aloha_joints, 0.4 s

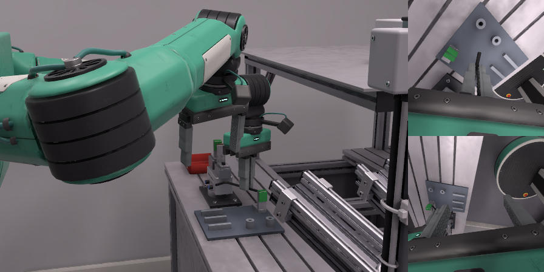R joints 102 58 -87 116 -72 87 -50, 504 -230 228, -1 23 -97, -94 -32 -7, 92. L joints 84 10 -84 76 85 -92 7, 634 -39 88, -3 -3 -100, -85 -52 4, 5. Torso joints 555. Base. Camera 289 -1053 473, 23 94 -25, 97 -24 -1
[1.459, 0.169, -1.470, 1.322, 1.482, -1.601, 0.125, 0.04, 1.778, 1.012, -1.524, 2.018, -1.248, 1.523, -0.879, 0.83, 0.555, 0.000, 0.000, 0.000]

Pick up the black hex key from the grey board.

[1.415, 0.289, -1.357, 1.422, 1.609, -1.547, 0.835, 0.00, 1.752, 1.002, -1.538, 2.043, -1.265, 1.224, 0.006, 0.28, 0.555, 0.000, 0.000, 0.000]
